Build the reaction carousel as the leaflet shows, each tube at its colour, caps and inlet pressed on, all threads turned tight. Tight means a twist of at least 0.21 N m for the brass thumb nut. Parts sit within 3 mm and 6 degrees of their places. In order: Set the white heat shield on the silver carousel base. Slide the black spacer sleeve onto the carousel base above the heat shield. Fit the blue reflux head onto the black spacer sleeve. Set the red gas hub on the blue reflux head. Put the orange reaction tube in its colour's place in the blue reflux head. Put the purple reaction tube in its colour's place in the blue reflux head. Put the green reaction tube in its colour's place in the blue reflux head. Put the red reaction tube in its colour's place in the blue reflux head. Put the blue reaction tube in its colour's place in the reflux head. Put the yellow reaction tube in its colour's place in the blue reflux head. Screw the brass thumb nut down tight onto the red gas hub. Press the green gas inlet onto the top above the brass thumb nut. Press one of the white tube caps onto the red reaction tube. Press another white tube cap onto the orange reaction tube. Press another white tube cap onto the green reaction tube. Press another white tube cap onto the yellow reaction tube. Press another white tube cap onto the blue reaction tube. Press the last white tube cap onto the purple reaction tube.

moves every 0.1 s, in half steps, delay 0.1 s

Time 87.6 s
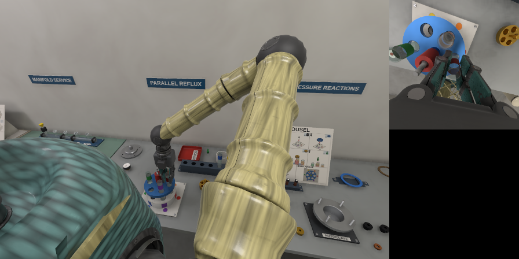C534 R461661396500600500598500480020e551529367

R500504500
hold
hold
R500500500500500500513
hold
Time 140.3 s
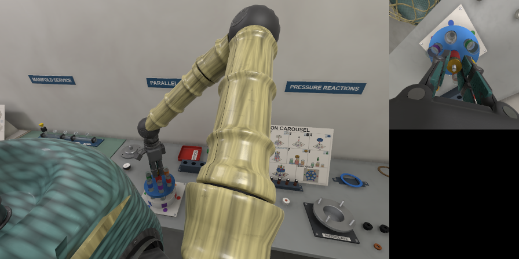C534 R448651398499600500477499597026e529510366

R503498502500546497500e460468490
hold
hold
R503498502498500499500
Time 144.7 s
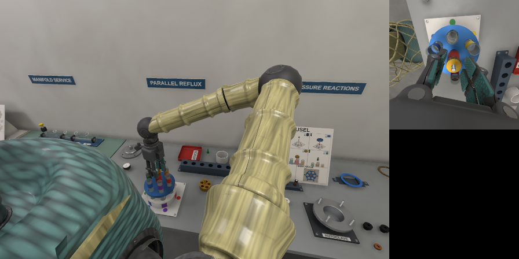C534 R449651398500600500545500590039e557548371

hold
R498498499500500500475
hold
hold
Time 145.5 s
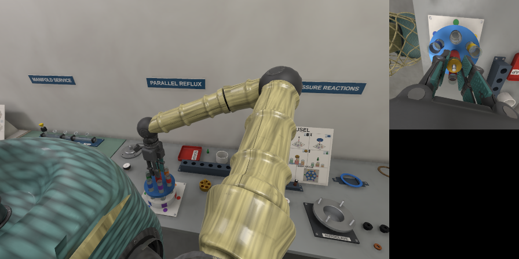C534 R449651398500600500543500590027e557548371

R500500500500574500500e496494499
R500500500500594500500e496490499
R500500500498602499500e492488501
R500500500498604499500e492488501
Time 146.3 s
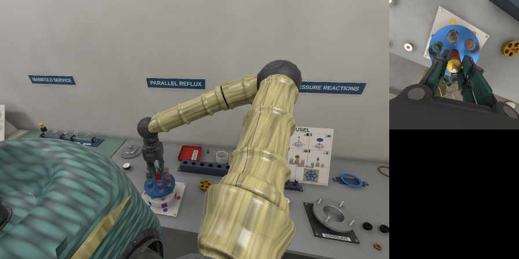C534 R449651398499600500597501477027e554542371

R500500500500604497500e489484502
R500500500500604497500
R500500500500604497500e487480500
R500500500500604497500
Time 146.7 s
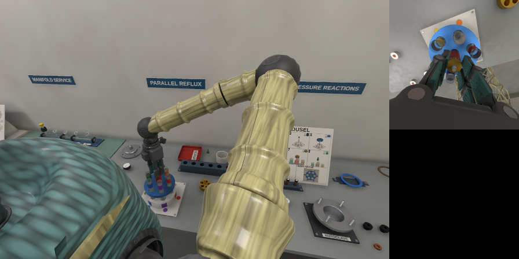C534 R449651398499600500553501415027e552539371

R502500501498604499500e486480499
R502500501498604499500e486482499
R502500501498606499500e486482499
R502500501498606499500e483478500
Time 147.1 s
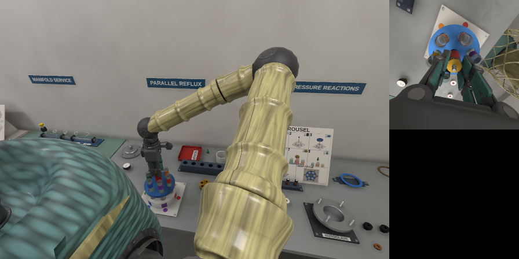C534 R448651398499600501479500402027e550534370

R502500501498604499500e481476498
R502500501498604499500e481476498
R502500501498604499500e481476498
R502500501498604499500
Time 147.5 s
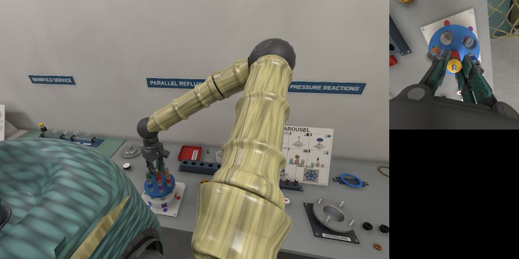C534 R448651398499600501422500437027e547530370

R502500501498604499500e478472496
R502500501498604499500e478474496
R502500501498604499500e474470495
R502500501500604497500e471466496
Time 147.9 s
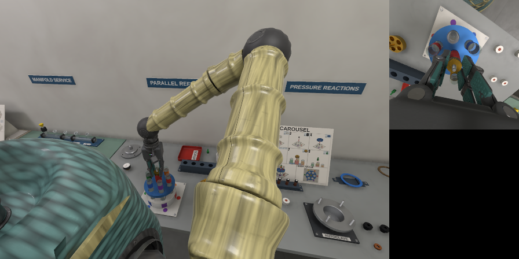C534 R448651398499600500402499519027e541522369

R502500501501604498500
R502500501501606498500e463460492
R502500501500604497500
R502500501500604497500e454458491
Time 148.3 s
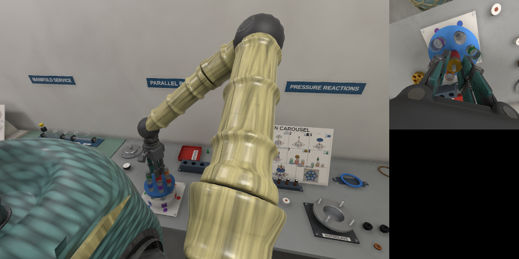C534 R449652398499600500444500583027e533514367

R502500501500590497500
R502500501500572497500
R502500501500544497500e459468492
R502498501500518497500
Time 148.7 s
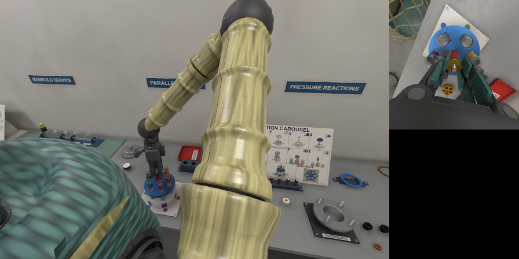C534 R448652398499600500501500600027e525507365

hold
hold
R503498502500498500512
hold
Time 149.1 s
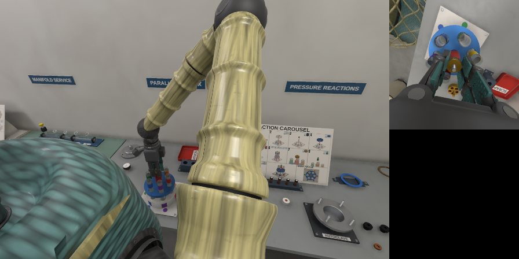C534 R448652398499600500505500600027e524506365

hold
R498500499
R498500499498490499500
R498500499500466500500
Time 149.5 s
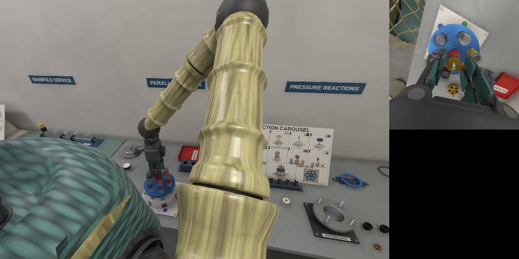C534 R449651398500600500504500600039e524506365

R500500500500440500500e530524507
R500502500500418500500e542538511
R500502500500404500500
R498500499500398500500e543542510
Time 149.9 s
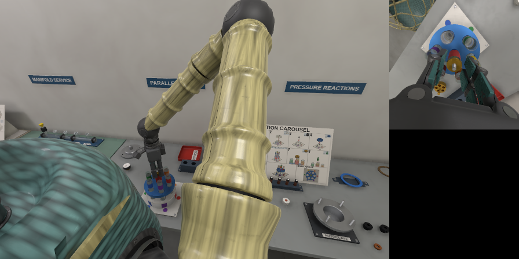C534 R449652398500600500456500590039e532513367

R498500499500396500500
R498500499499396502500e538542509
R497500500499396502500e534540508
R500502500500398500500e530538507
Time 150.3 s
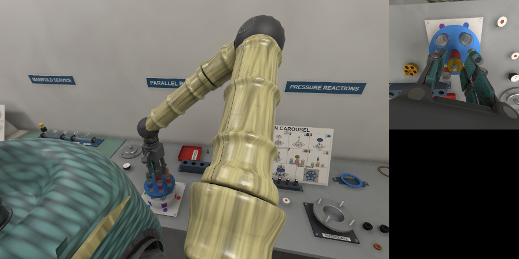C534 R449651398500600500406500534039e540521369

R498500499500396500500
R498500499500396500500e524530505
R498500499499398502500
R500502500499398502500e522530504
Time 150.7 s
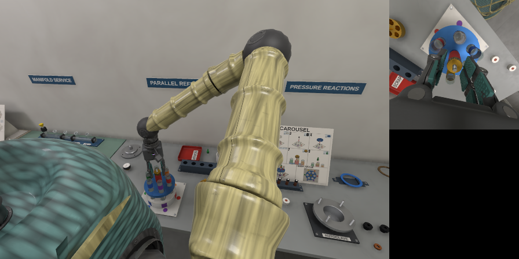C534 R449651398500600500409500459039e545528370

R500500500500396500500e519532504
R498500499502396501500
R498500499500396500500e516522502
R498500499500396500500
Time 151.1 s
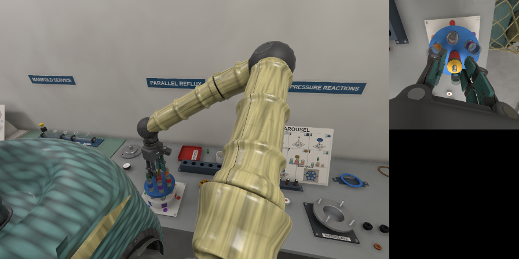C534 R449652398500600500463500407039e549534370

R500500500499396502500e516524502
R500500500499398502500e516528502
R500500500500398500500
R500500500502396501500e510518500
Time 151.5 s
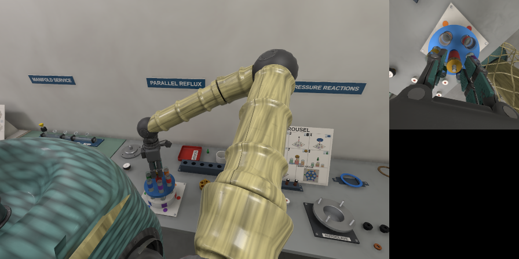C534 R449652398500600499538500408039e551538371

R498500499500396500500e514522501
R501500498500396500500
R500500500499404502500e510514500
R498500499499420502500
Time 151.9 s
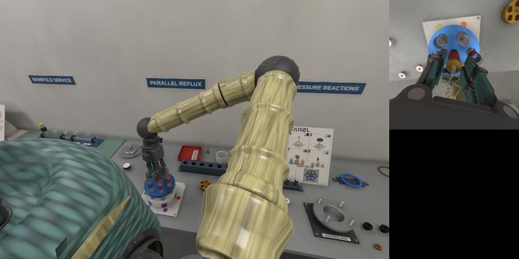C534 R449651398500600500592500460039e554542371

R500500500500442500500e507512500
R500500500500470500500
hold
hold
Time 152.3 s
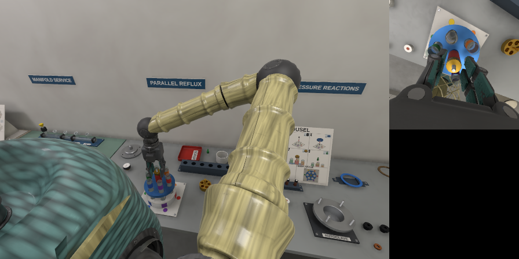C534 R449652398500600499600500495039e555544371

R500498500500500500475
hold
hold
R500500500
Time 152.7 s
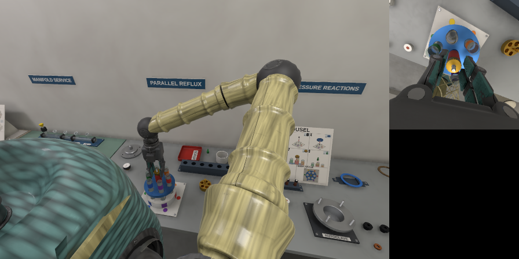C534 R449651398500600499600500495027e555544371

hold
hold
R500500500501512498500
R500500500501536498500
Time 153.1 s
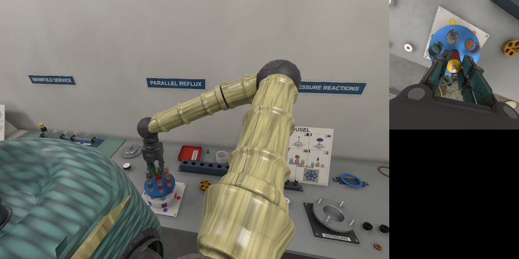C534 R449651398500600500600500492027e554543371

R500500500501562498500e494494501
R500500500501584498500
R500500500500596497500e490482500
R500500500500602497500e490482500
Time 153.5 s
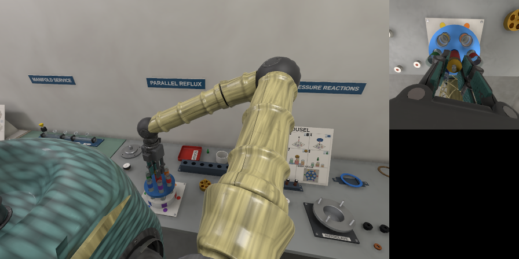C534 R449651398499600500579501439027e553541371

R500500500500604497500
R500500500500604497500e484478501
R500500500500602497500
R502500501498602499500e486480499
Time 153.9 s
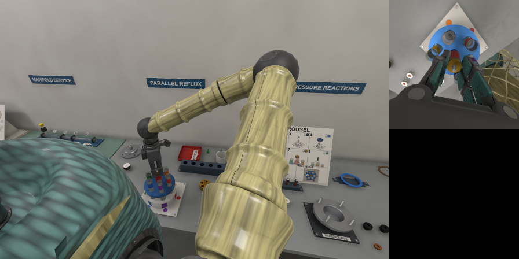C534 R448652398499600500514501401027e551536371

R502500501498604499500e486482499
R502500501498604499500e486480499
R502500501498604499500e484476498
R502500501498602499500e481476498
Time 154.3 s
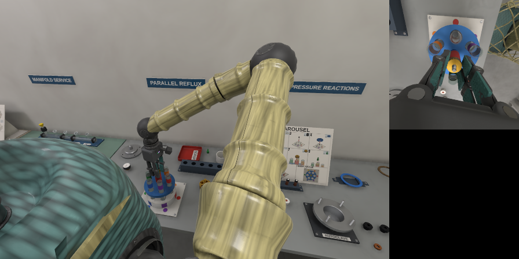C534 R448652398499600501442500419027e548532370

R502500501498604499500e481476498
R503500500498608499500e480472497
R502500501501610498500e475470496
R502500501501598498500
